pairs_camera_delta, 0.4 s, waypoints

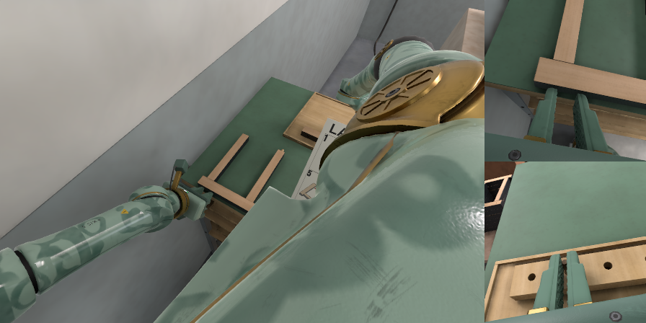R 479 -71 734, 74 65 14, -52 69 -50, 6. L -105 89 659, 35 -2 94, 85 43 -31, 20. Base. Head -52 54. Camera 605, 0 -58 -81

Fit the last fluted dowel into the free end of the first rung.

R: position x=-23 y=-25 z=-25 rotation rx=+2.4 ry=-6.3 rz=-1.0 grip=-6 | L: position x=+0 y=+0 z=+1 rotation rx=+0.0 ry=-0.3 rz=-0.3 | base forward=+0 left=+0 turn_left=+0.0
